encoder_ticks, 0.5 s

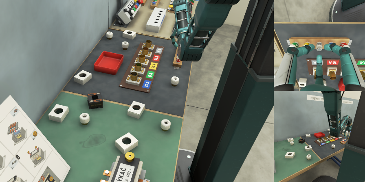R joints 91 21 95 -28 -87 -138, 18 -451 66, 0 0 -100, 75 66 0, 33, tips 0 -25 152, 21 12 152, -21 12 152. Torso joints 667. Base. Camera 423 771 749, -12 -77 -62, -99 10 8
3086,2285,3133,1724,1057,474,33,0,-25,152,21,12,152,-21,12,152,667,0,0,2048

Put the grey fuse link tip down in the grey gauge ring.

3086,2276,3106,1723,1090,492,33,0,-24,152,21,13,152,-21,12,152,667,0,0,2048
